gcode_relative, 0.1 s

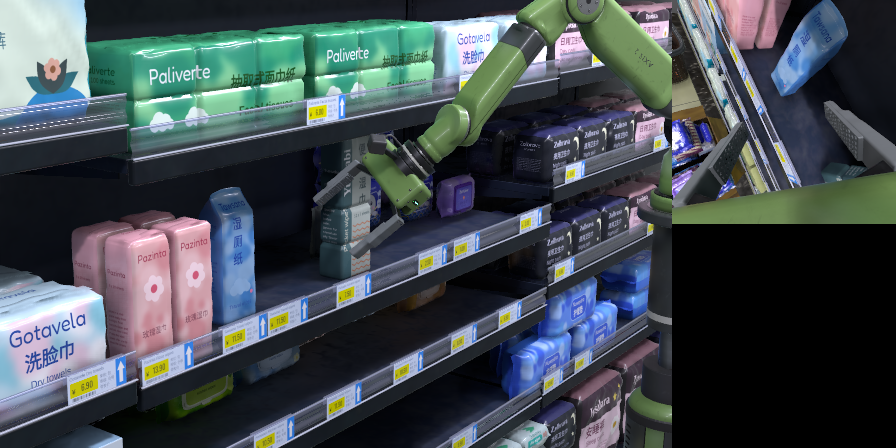R 370 499 155, 60 46 -66, 80 -23 56, 104. Camera -641 1851 572, 58 -78 -24, -80 -60 1

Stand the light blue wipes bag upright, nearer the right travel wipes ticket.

G91 G1 X8.1 Y9.1 Z-7.4 A3.5 B3.5 C-4.2 S104.0
